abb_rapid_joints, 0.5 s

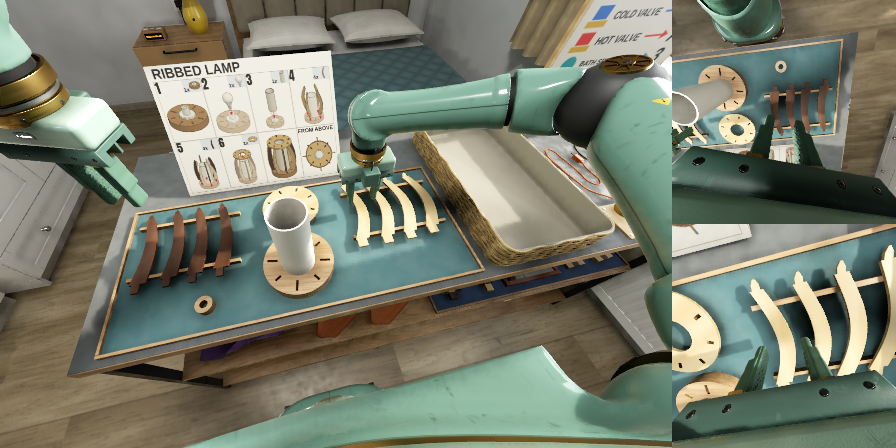R joints 99 32 -107 88 113 -85 82, 541 -167 67, 2 0 -100, 1 -100 0, 46. L joints 114 48 -86 115 146 -122 -90, 439 203 275, 1 0 -100, 34 94 0, 26. Torso joints 278. Base. Camera 161 -16 522, 56 -13 -82, -23 -97 0
T_ROB_R: MoveAbsJ [98.9,31.5,-107.2,88.3,113.4,-85.2,81.6], vmax, fine, tool0;
T_ROB_R: g_MoveTo 45.8;
T_ROB_L: MoveAbsJ [113.8,48.4,-86.4,115.1,145.6,-121.8,-89.9], vmax, fine, tool0;
T_ROB_L: g_MoveTo 26.4;
Set_torso [278.0];
Set_base [0.0,0.0,0.0];

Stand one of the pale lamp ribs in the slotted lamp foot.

T_ROB_R: MoveAbsJ [93.8,30.4,-107.6,85.2,108.9,-81.3,79.9], vmax, fine, tool0;
